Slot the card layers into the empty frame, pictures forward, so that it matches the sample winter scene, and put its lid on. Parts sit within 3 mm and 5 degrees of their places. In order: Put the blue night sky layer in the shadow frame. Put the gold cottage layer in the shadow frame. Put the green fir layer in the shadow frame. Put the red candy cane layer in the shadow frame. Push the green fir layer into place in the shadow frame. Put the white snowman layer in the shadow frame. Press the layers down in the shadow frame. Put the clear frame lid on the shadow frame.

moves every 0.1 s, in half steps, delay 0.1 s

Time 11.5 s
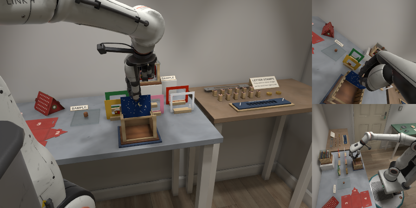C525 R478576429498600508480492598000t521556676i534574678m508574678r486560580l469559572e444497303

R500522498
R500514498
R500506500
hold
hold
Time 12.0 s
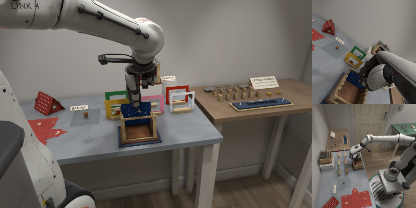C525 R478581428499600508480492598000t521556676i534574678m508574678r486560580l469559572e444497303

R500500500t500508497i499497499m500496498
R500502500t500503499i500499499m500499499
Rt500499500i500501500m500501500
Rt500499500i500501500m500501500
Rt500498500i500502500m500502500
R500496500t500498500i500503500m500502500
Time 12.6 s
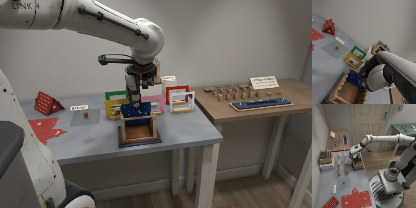C525 R478581428499600508480492598001t521554676i534576678m509576678r486560580l469559572e444497303

R500486500t500494500i500507500m500507500r500499502l500499502
R500478500t500492500i500510500m500510500r500496504
R495470505t500495500m500509500r500498508l501497507
R487468515r500499506l501498505
R467474537t500499500r500500504l502497505
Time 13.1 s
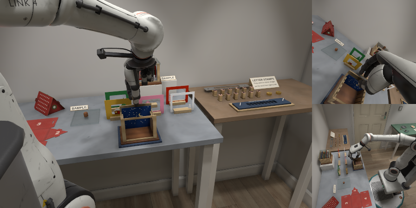C525 R477575430499600508480492598019t521546676i534586677m509587678r486557587l469556578e444497303

R448486557498500500500r500500503l501498504
R438496569498502500500r500500503
R437504572498502500500r500500503l500500502
R441518565r500500503l500501502
R450528555502502500500r500500503
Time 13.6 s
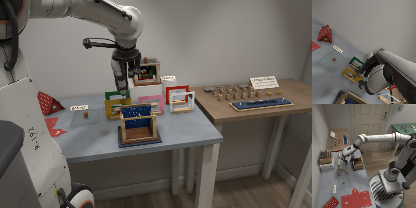C525 R461575447499600505481495598020t521546676i534587677m509587678r486557592l470555583e450496314

R468532535l500501502
R488526513502500502500
R498516500
R500506500
hold
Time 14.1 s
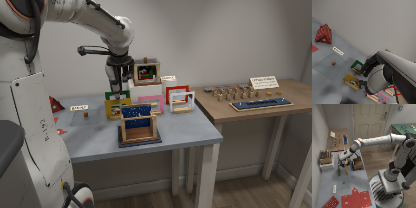C525 R457581452499600505482495598020t521546676i534587677m509587678r486557594l469556585e451496318

hold
hold
R500512498t500501500i500499500m500498500
R500524498t500503500i500497500m500495500
R500526498
R502520498t500503500i500496500m500495500
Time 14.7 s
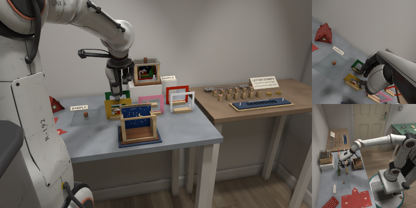C525 R457585452499600505482495598016t521547676i534585678m509584678r486557594l469556585e452496319

R502512498t500503500i500496500m500495500
R500506498m500495500
Rt500503500i499496500m500495500
Rt500503500i499496500m500495500
Rt500503500i500496500
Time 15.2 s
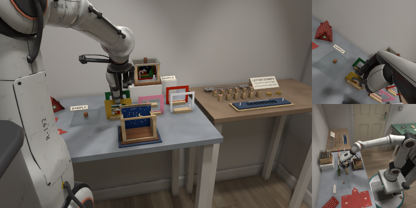C525 R457587452499600505482495598005t521552676i534579678m509576678r486557594l469556585e452496319

R502498500t500503501i500496501
R502492500t500501501i500496501
R500484500t500502499i499500499m500498499
R500468498t501506497i499499498m500496498r500501497l501500497
R503452495t501511496i499498498m500494497r500500496l501501496
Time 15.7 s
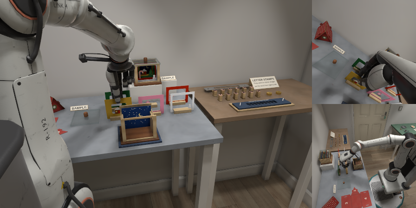C525 R457585452499600505482495598000t521554677i533575678m509574678r486557594l470556585e451496318

R510428488i499496498r500500496
R516416478i499495498r500500496l501501496
R529418464m499494497r500500496
R542432447r500500496l500501497
R552448435t501510497m499495498r499501496l500501497
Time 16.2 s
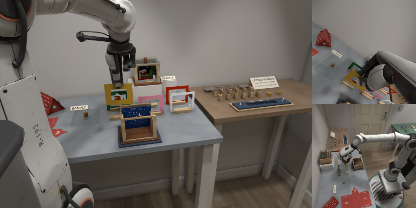C525 R462566446499600506482494598000t522555676i533575677m509573677r486557587l470557578e449496309

R557464428
R559480425r500501496l500501497
R555490430
R542498447r500501497l500501497
R528500466
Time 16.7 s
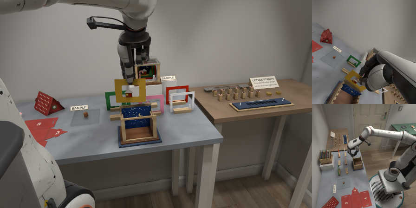C525 R476559427498600507482493598000t522555676i533575677m508573678r486558582l469559574e442498299

R513502485r499502498
R505502495
hold
hold
hold
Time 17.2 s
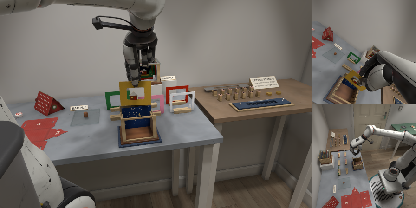C525 R479559424499600506482494598000t522556676i533575677m508573678r486560580l469559572e442498299

R498508498502492498500
R498516498503486495500
R498526498504486497500
R500530500504490499500
R500530500
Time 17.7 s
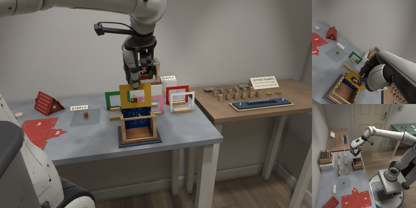C525 R478563424500600508473493596000t522556676i533575677m508573678r486560580l469559572e442498300

R500524498
R500522498
R500522500
R500528500t500509497r500501499
R500536498
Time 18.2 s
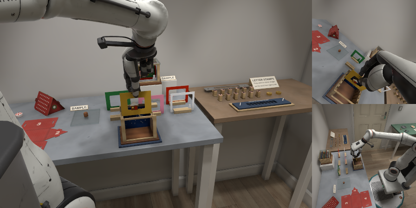C525 R479570424500600508472492596000t522556676i533575677m508573678r486560580l469559572e442498300

R500540498
R502540498
R502532500
R500526500
R500514498
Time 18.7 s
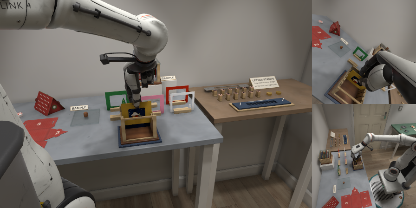C525 R479580424500600508472492596000t521555676i533575677m508573678r486561579l469559572e443497301

R500506498
hold
hold
hold
R500500500t500505499i500498500m500497499
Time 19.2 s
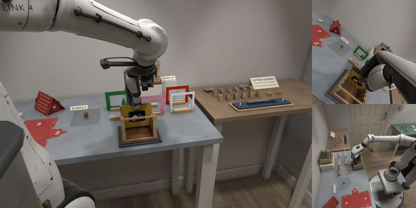C525 R479582424500600508472492596000t521555676i533575677m508573678r486561579l469559572e443497301

R500502500t500501500i500499500m500499500
Rt500499500i500501500m500501500
Rt500499500i500502500m500502500
R500498500t500498499i500503499m500503499
R500494500t500497500i500503500m500503500
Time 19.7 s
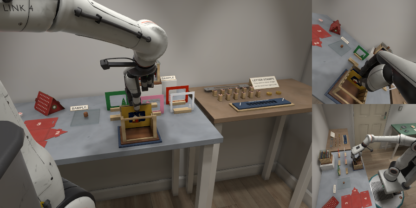C525 R479582424500600508472492596001t521553676i533577678m508575678r486561579l469559572e443497302

R500486500t500492500i500508500m500512500r500500504l501498504
R500480500t500494501i500508501r500498505l500498504
R495472507r500497510l501498508
R489468518l501498506
R478474545498502500500i501501500r500500505l500500504
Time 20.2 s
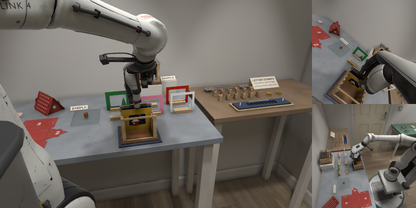C525 R478577425500600508472492596019t521546677i533586678m508587678r486558587l469557579e443497301

R465486568r500500503l500500502
R458494584500504500500i500501500r500500503l500500503
R454498587500506500500
R454500589500506502500r500499502
R454500587500506502500l501499501
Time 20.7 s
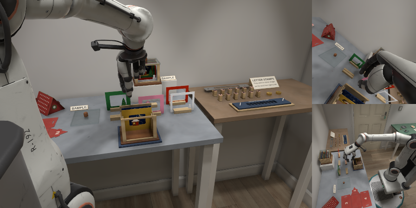C525 R468574445500600505476495597019t521546677i533587678m508587678r486558593l469556584e451496315

R454504587502506502500r500500501
R454508587502506502500
R459516580502506502500
R463522573502504502500
R474526546
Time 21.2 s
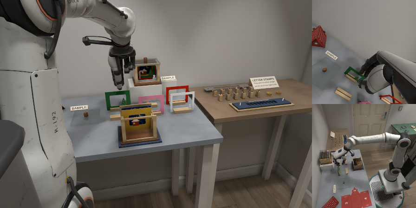C525 R456577468500600504481496598019t521546677i533587678m508587678r486557594l470555585e453498335

R488524521504502501500
R497512505
R500504500
hold
hold
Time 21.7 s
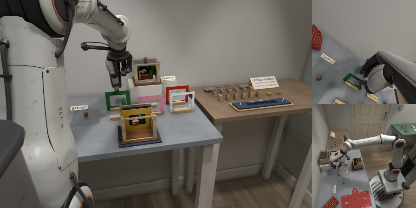C525 R453581473499600505482495598019t521546677i533587678m508587678r486557594l470555585e453499337

R502498498500500500500
hold
R502502498t500503500i500498500m500497500
R502512498t500505500i500496500m500495500
R499522496t500505500i500496500
R499524496t500505500i500495500m500495500
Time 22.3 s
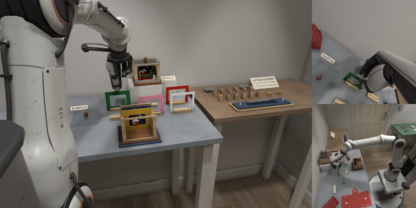C525 R453584473499600505482495598011t522550677i533584678m508583678r486557594l470555585e454499338

R500518498500500500500t500505500i500495500m500495500
R502510498t500505500i500495500m500495500
R502504498t500505500i500495500m500495500
R500500498t500505500i500495500m500495500
Rt500501499i500500499m500499499
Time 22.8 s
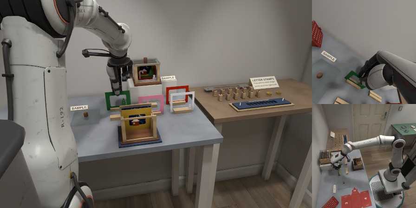C525 R453587472499600505482495598000t522556677i534576678m509576679r486557594l470555585e454499338

Rt500506497i499499499m500498498r500500498l500501499
Rt501511496i499497498m500496497r500500496l501500496
R502492500t501513496i499495498m500495497r500500496l501501496
R502482500t501511496r500500496l501501496
R502462498m499494497r500500496l501501496
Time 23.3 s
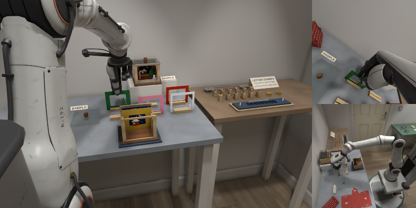C525 R453586473499600505482495598000t522558676i533576677m509576677r486557589l470556580e454499338

R502442491r500500496
R513422473r500501496l500501497
R525414450m500495498r500501496l500501497
R535424430
R542442414r499501496l500501497
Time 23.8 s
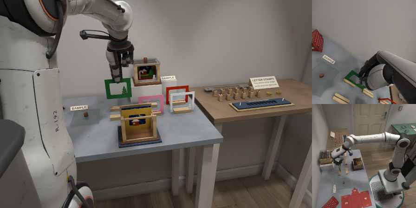C525 R458567463499600506482494598000t522558676i533576677m509576677r487558583l470558575e453497326

R548458405
R550470402
R550482400496500499500r500502499l500501499
R549488398
R550492400
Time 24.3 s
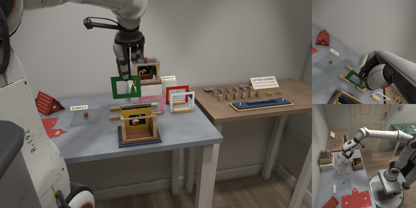C525 R471560437499600506483494598000t522558676i533576677m509576677r486560580l469559573e447497305

R546496405r499502499
R537500427
R524500455
R512502479
R505502493
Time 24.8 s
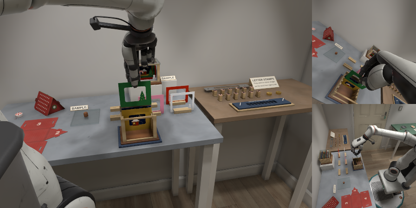C525 R479559421499600506482494598000t522558676i533576677m509576677r485561580l469560572e440499296

hold
R500500500496500501500
hold
hold
hold
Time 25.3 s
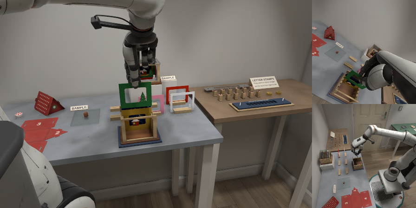C525 R479559420499600503482496598000t522558676i533576677m509576677r485561580l469560572e440498297

R502508498502498500500
R501516496504496499500
R501526496504496501500
R500532498502496502500
R500530500
